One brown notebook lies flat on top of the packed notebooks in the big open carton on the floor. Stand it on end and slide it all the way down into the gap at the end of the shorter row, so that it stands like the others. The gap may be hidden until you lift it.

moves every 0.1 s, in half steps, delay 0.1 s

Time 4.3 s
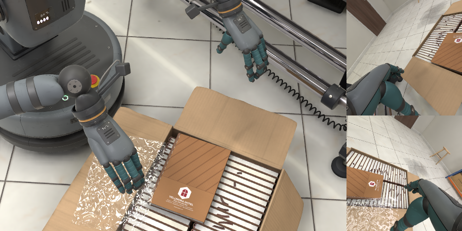C556 R479745385500600500567500426096t515488623i521606624m504606625r487607622l472604602e396706390 L546751461500600500433500574096t515512623i521394624m504394625r487393622l472396602e520722544

hold
Lt507496501i500497499m500499500
Lt537474501i501491496m500491499r500496499
Lt558443487i503475486m500478495r499487495l497496497
Lt550418467i505470479m500461483r497472485l494491493
L500498500t510413453i505473478m500465479r496470480l490484486
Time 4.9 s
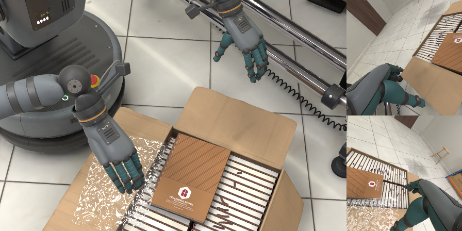C556 R479745385500600500567500426096t515488623i521606624m504606625r487607622l472604602e396706390 L546752461500600500433500574082t565475619i523378617m504377623r487384618l471394602e520722544

Lt485439464i503484485r496479484l491484485
Lt480469481i501495494m501491491l494492492
R497498500 L497500500t488490495i501497497m501499499r499498498
Lt494502506i501508507m500524517r501512510l499501501
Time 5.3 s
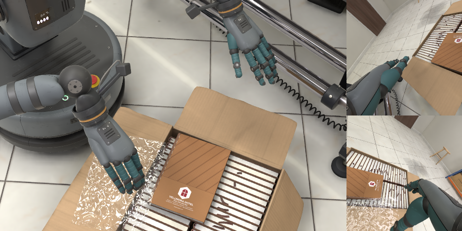C556 R479745385500600500567500426096t515488623i521606624m504606625r487607622l472604602e396706390 L546751461500600500433500574031t561400576i527360601m504347603r483358600l462381590e520722544

Lt491511513i502519515m500582519r504560521l503526513
Lt484517516i502525518m501606479r507598491l512567505
Lt478519514m501580443r506586449l516577471
Lt483510505i501510505m501531445r504542439l510550450
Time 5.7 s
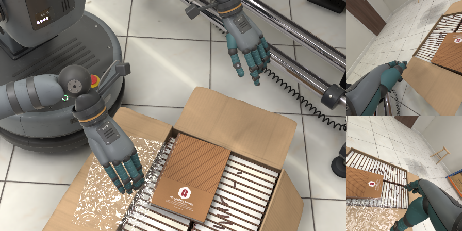C556 R479745385500600500567500426096t515488623i521606624m504606625r487607622l472604602e396706390 L546752461500600500433500574000t546412592i529380617m505448606r487442610l471432604e520722544

Lt491506501i500507503r501506464
Lt497502499m500499493l503500487
Lt499503500l501499496
Rt507504501i500503499m500501500 Lm500500499
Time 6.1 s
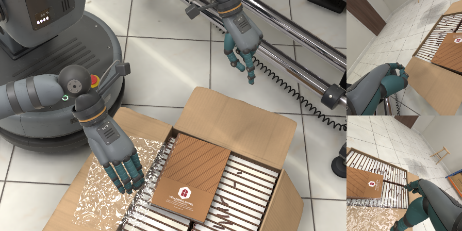C556 R478745384500600500567500426096t515488623i521606624m504606625r487607622l472604602e396706390 L546752461500600500433500574000t533420594i529389621m505460565r490462559l478464557e520722544

Rt537527501i501509496m500509499r500504499
Rt558557487i503525486m500522495r499513495l497504497
Rt550581467i505530479m500539482r497528485l494509493
Rt510587453i505527478m500535479r496531480l490516486
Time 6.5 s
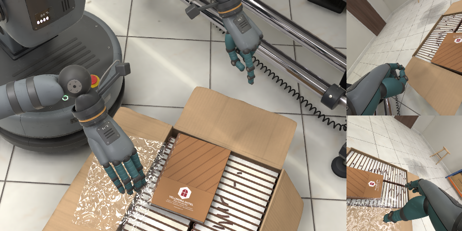C556 R478745384500600500567500426082t565526619i523622617m504623623r487616619l471605602e396706390 L546752461500600500433500574000t533422595i529390621m505460564r490462559l478463555e520722544

Rt485561464i503516485r496521484l491516485
R499500502i501505494l494508492
Rt487510496i501503497m501500500
Rt493498505i501492507m501475517r501488510l499499501
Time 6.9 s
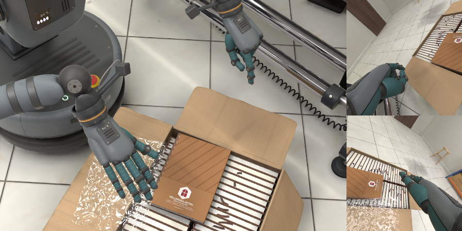C556 R479745385500600500567500426032t563599577i527641600m504651604r483642601l462619590e396706390 L546752461500600500433500574000t533422595i529390621m505460564r490462559l478463555e520722544

Rt491489513i502481515m501418517r504440521l503474513
Rt485483516i502475518m501394476r507402492l512433505
Rt478482511m501423445r506414450l516423471
Rt483487508i501490505m501470450r504458439l511450450
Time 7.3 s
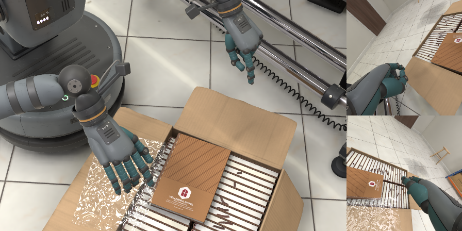C556 R478745385500600500567500426000t547588592i529620617m505551605r487558610l471568604e396706390 L546752461500600500433500574000t533422595i529390621m505460564r490462559l478463555e520722544

Rt490494503i500493503m500496479l506487461
Rt498497501m500500493r500501489l503501485
Rm500501494l501501496
R504502511503508500500r500500499 L497500495500498503500
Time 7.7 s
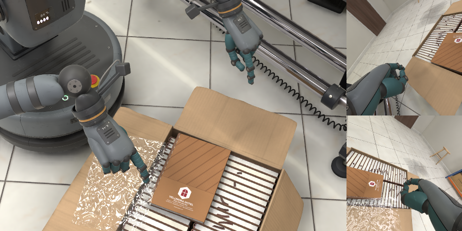C556 R478745385500600500567500426000t533579595i529611621m505540567r490537559l478537556e396706390 L546752461500600500433500574000t533422595i529390621m505460564r490462559l478463555e520722544

R513504531507518498500t500499499 L494502485499498507500
R519506547511526496500t499499499l500500499 L494504479500496510500
R520508551513528497500 L495506478498494512500
R521510553514532496500 L495506475500494513500
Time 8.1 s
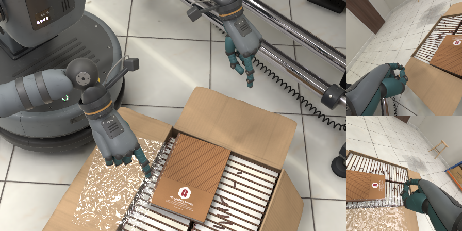C556 R482746392502600506556504417000t533578594i529610621m506541564r490537558l478538555e403706391 L545752458494600500431496572000t533422595i529390621m505460564r490462559l478463555e521724539

R524510556514536496500 L492506472500494513500
R527510559517538496500 L490508471500494516500
R530510561519542495500 L491510470499494517500
R534510562519548495500 L491510467497494519500
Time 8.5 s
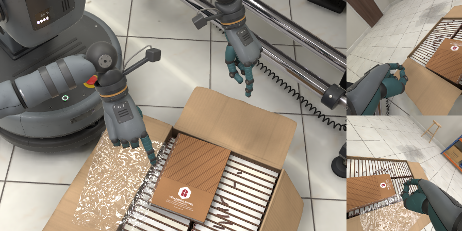C556 R487748403507599515535511407000t533578594i529610621m506541564r490537558l478537554e412707394 L543754453484599499429489569000t533422595i529390621m505460564r490462559l478463555e523725533

R539512563521552494500e567496535 L491512467498492522500
R540514564524556494500e562480538 L492514465499490523500
R541514560525560495500e559486541 L491514464499490523500
R542514556526562493500e554490542 L492514465498490524500
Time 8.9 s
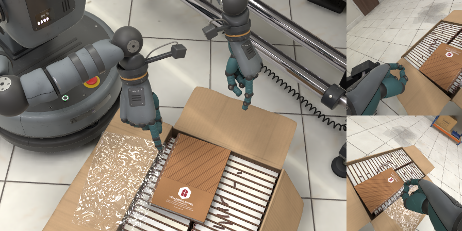C556 R497751419520594526493528404000t533578594i529610621m506541564r490537558l478537554e430705403 L541757444466594496427477565000t533422595i529390621m505460564r490462559l478463555e523728522

R543518551528566492500e551502542 L492518465498490527500
R542516543528568492500e545516540 L494520466498488527500
R539520535529568493500e536514535 L496520468498488527500
R535522527529568493500e525506529 L497520472498488527500
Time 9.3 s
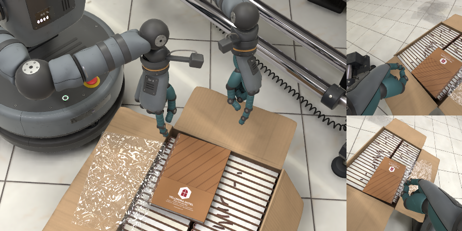C556 R506755429537588530456545422000t533578594i529610621m506541564r490537558l478537554e438706410 L539761437450587493428464560000t533422595i529390621m505460564r490462559l478463555e523729516

R530520517528568492500e517518520 L498520475497488526500
R526520509526566490500e511528512 L497522479497490526500
R520524504526564490500 L500520482498490524500
R514524499526560493500e500516497 L500522484499490523500
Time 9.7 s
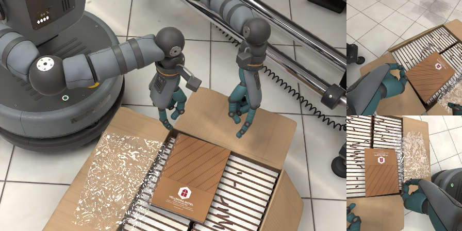C556 R515760433558578522428562470000t533578594i529610621m506541564r490537558l478537554e442711415 L538766431433572486433449554000t533422595i529390621m505460564r490462559l478463555e521732507

R509524492524556494500e494512492 L500518487499490523500
R506522489521552494500e489514488 L500518490498492522500
R502524488519548495500e489522488 L501516493497492519500
R497522487519544495500 L501516496499492517500
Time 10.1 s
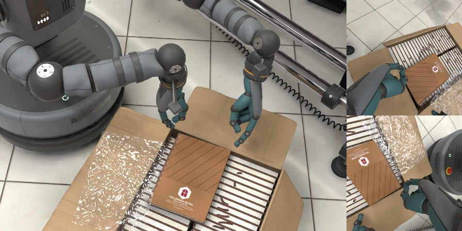C556 R517765431568572509427567512000t533578594i529610621m506541564r490537558l478537554e440714412 L538770428422560480440438550000t533422595i529390621m505460564r490462559l478463555e519733502

R497520487517540496500 L503516497500494516500
R496518489514534496500 L501512496499494514500
R495518488514530496500 L501512498500494513500
R495516491511524496500 L500512500501496508500
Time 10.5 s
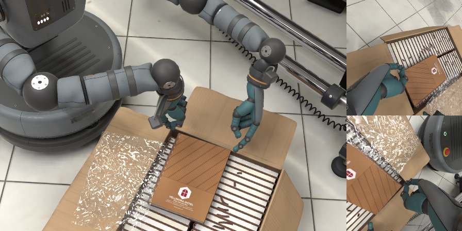C556 R517770428571570497437566540000t533578594i529610621m506541564r490537558l478537554e436718409 L538773427417550476445431548000t533422595i529390621m505460564r490462559l478463555e518733498

R497514495506514499500 L498510499501498506500
R497510500503506500500 L497508500
hold
R497500500
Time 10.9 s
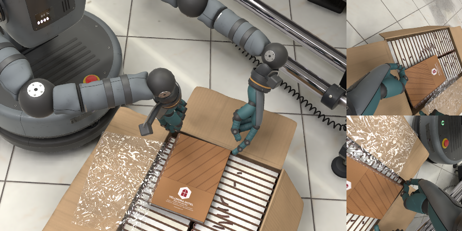C556 R517773427572570493442565549000t533578594i529610621m506541564r490537558l478537554e435720408 L538775426415546475448429547000t533422595i529390621m505460564r490462559l478463555e518733497

L499498502
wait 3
L497496500
L496496502
hold
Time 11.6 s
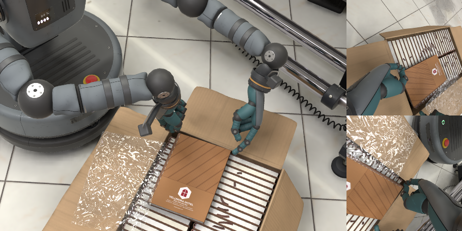C556 R517773427572570493442565549000t533578594i529610621m506541564r490537558l478537554e435720408 L538775426415546475447429547000t533422595i529390621m505460564r490462559l478463555e518733497

hold
L497502500
R501512498 L498514499
R503526497 L500528500
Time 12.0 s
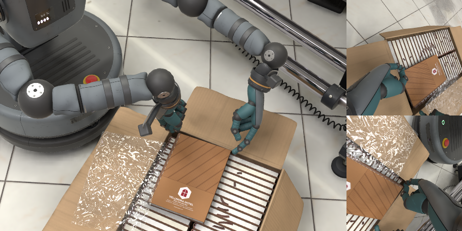C556 R517773427572569493442565549000t533578594i529610621m506541564r490537558l478537554e435720408 L538775426415546475447429547000t533422595i529390621m505460564r490462559l478463555e518733496

R501528498 L500530500
R500522500 L497522500
R500514500 L496512502
R501508498 L493506502
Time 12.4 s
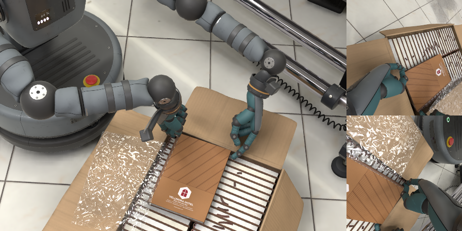C556 R517779426572569493442565549000t533578594i529610621m506541564r490537558l478537554e436723409 L538781426415546475447429547000t533422595i529390621m505460564r490462559l478463555e516734494

R503502497 L489500504
R505500497 L485498506
R511498496 L482498509
R512498495 L480498509i499501500
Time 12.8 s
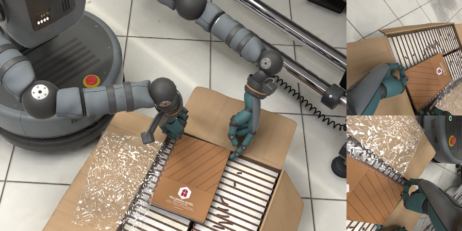C556 R519779426571570494442564549000t533578594i529612621m506541564r490537558l478537554e437723411 L537782427415547475447429547000t533422595i530388621m505460564r490462559l478463555e517737499

R508498496i499496501 L482500506
Li498505502
Li497509504
Ri499492504 Li496510505
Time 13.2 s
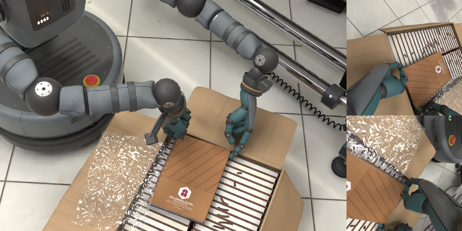C556 R520779425571570494441564549000t533578594i529615619m506541564r490537558l478537554e438723412 L535781428416547474446430547000t533422595i531383618m505460564r490462559l478463555e517739502

R503496500i499491504 L490500502i496511505
R504488498i499490504 L490492502i496512505
R507476498i499491504 L490480502i497510504
R507456498i499490504 L490460502i497511504
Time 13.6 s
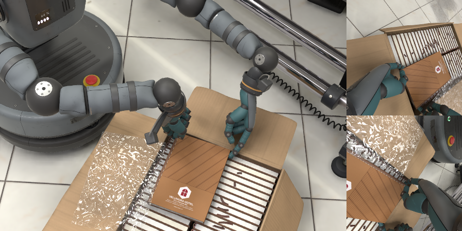C556 R520777425570571494441564549000t533578594i530616619m506541564r490537558l478537554e438722412 L535779428416547474446430547000t533422595i529384619m505460564r490462559l478463555e518738503

R504438498 L490442502i497512505
R504420501 L492424504i497513505
R506416502i498487505 L493418505i498514505
R506442502i498486505 L492446504i498515505
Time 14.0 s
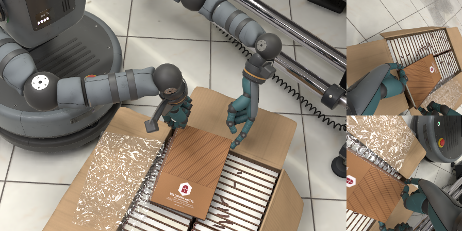C556 R520765426571571494441564549000t533578594i530617618m506541564r490537558l478537554e438717411 L535767428416548474446430546000t533422595i529384619m505460564r490462559l478463555e519735505

Ri498485506 L490480502i498516505
Ri498484506 Li498517505
Ri498483506 Li497517505
R507488498i498481506 L492490501i497517505
R508452499i498480506 L492456504i498517505
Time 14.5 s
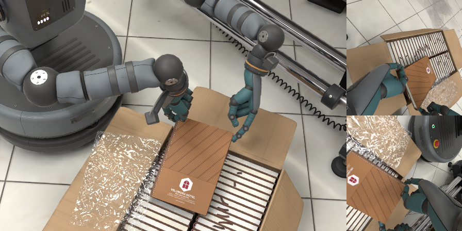C556 R520760426570571494440563549000t533578594i530617618m506541564r490537558l478537554e439713411 L535763429416548473446430546000t533422595i529387620m505460564r490462559l478463555e520733505

R510416503i498480506 L492418506i498518505
R512406507e510436516 L491408511i497518506
R512414507i497481506e507430519 L491418511
R511428506i497480506 L490430510i496519506
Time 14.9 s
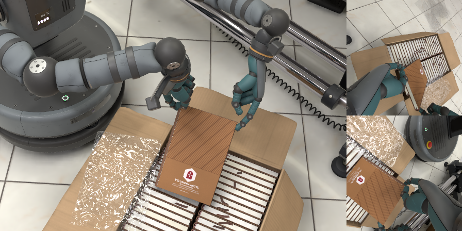C556 R520747428570571494440563550000t533578594i530614619m506541564r490537558l478537554e440704413 L536749430416548473445430546000t533422595i530387620m505460564r490462559l478463555e522727505

R508442506 L487444510i496521506
R505456507i498479506 L484458510i496522506
R502464510i498478506 L480466509i496523506
R501472508e496476505 L478474508i496523506
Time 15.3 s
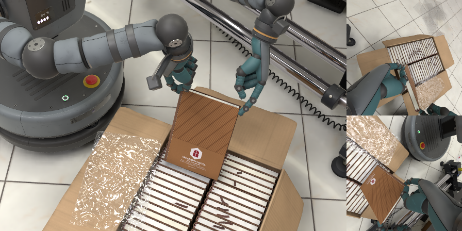C556 R520734430570571494440563549000t533578594i529614619m506541564r490537558l478537554e441695416 L536736432417548473445430546000t533422595i529387620m505460564r490462559l478463555e523720506

R501478506i498477507e493478502 L476478504i496524506
R500484497502502491500 L477482499504506501500i496524506
R499488494506502489500i498476507 L478486498510504500500
R500492490510502488500i498474507 L480488496514504499500i496525506
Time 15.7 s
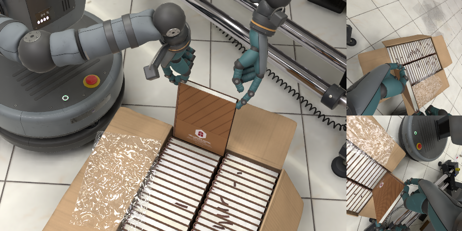C556 R519730432571571496441562551000t533578594i529614620m506541564r490537558l478537554e439692414 L534732432417550474444430544000t533422595i529388620m505460564r490462559l478463555e524719505

R503496487513502487500i498473507 L481490495515506497500
R504498485514502486500 L481494495518506497500i495526506
R506498487511502486500i497473506 L483494496517504498500
R507498488506502489500 L483494499510504500500
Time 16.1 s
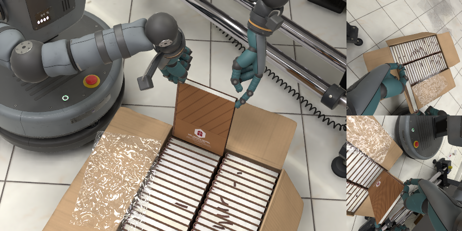C556 R518730431574567503444559558000t533578594i529613620m506541564r490537558l478537554e435695410 L533731431420556479441428536000t533422595i530388620m505460564r490462559l478463555e523714500

Li494527506
R509496492i497472506
hold
Ri497471506 L486500501i495528506
R505496491495502493500 L486502501501506506500i495528506
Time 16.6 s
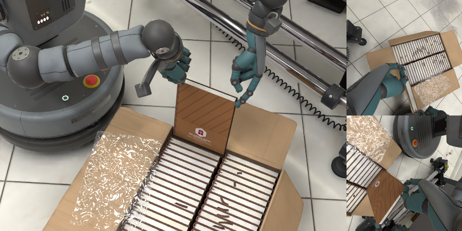C556 R517730431574567505444558559000t533578594i529612621m506541564r490537558l478537554e435696409 L533731431421558480439428535000t533422595i529388621m505460564r490462559l478463555e523714500

R503498490494502495500 L483504502499506507500
R505500491495502493500 L483506502
R508502494i497471505 L485506503i495527505
R508502494500502490500 L483502502505504504500
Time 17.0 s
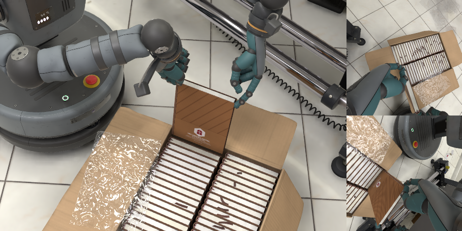C556 R517730431574567504443558558000t533578594i529611621m506541564r490537558l478537554e435695409 L533732431420556480440428536000t533422595i529390621m505460564r490462559l478463555e523714500

R509502492505502488500 L483500502509504502500
R510504490 L483504502i494527505
R509508492 L483508502
R509510492498504493500i496473505 L483512502
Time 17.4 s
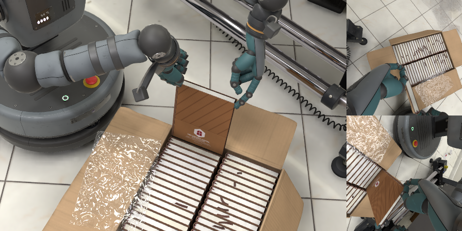C556 R516732431575566507444557560000t533578594i529609621m506541564r490537558l478537554e433698407 L533733431421558481439428533000t533422595i529390621m505460564r490462559l478463555e523715500

R510510490 L483512499502506504500i495527505
R510506490 L484508500
Ri497474505 L483502502
hold
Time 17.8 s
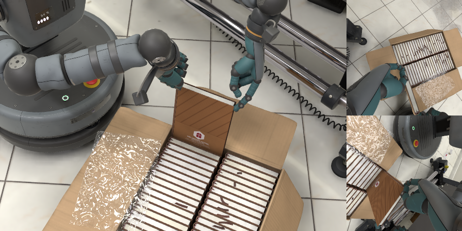C556 R516734431575566507444557560000t533578594i528609622m506541564r490537558l478537554e433699407 L533735431421559482439428533000t533422595i528390621m505460564r490462559l478463555e523715500

Ri498474505 Li496527505
R509498492 L483502502
R507514488i498474505 L483518496
R504534485 L484536492
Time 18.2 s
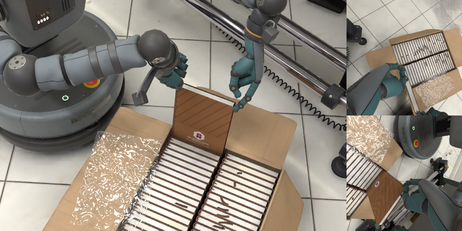C556 R516736430575566507444557560000t533578594i529609622m506541564r490537558l478537554e433699406 L533737430421559482439428534000t533422595i529391621m505460564r490462559l478463555e523716500

R504554485494502495500i497475505 L484556492499504507500
R506564487490502497500 L484570494494504508500
R508574491487502497500 L484582500491504511500
R508580494486502499500 L482586503490504510500i496524504
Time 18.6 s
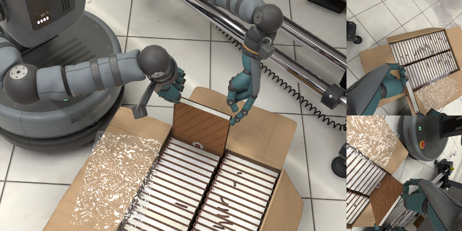C556 R515750429573568504443559557000t533578594i528609622m506541564r490537558l478537554e432705405 L533751428420556479441428537000t533422595i529392622m505460564r490462559l478463555e522725503

R510578498486502499500i498476505 L482586506490504510500
R510572500484502497500i498477505 L484582507490506510500i496523504
R508564499485502496500 L486574507491506511500
R510554498487502497500 L485562506492504509500i496522504
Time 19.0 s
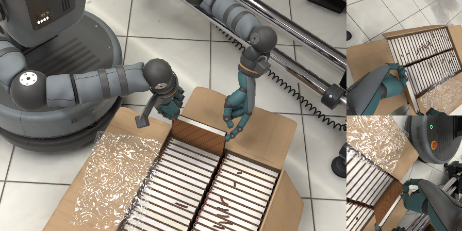C556 R515765430571570498441561552000t533578594i529609622m506541564r490537558l478537554e434710406 L532767429418551475443430543000t533422595i528393622m505460564r490462559l478463555e521733507

R510540498490502497500 L483548504494504508500i496521504
R507526498493500496500i498477504 L484536507495504506500
R493510502 L483522504i496520504
R480498509 L483514504
